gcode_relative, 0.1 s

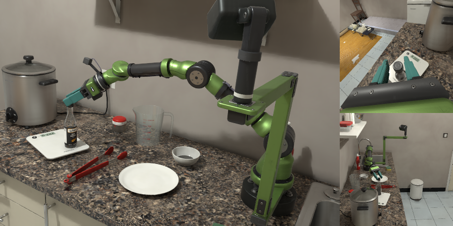R 725 149 209, 69 47 -55, 56 -83 0, 42. Camera -173 999 625, 46 -82 -35, -86 -51 8

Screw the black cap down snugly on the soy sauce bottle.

G91 G1 X-0.2 Y0.0 Z0.3 A-0.1 B0.0 C3.5 S34.5
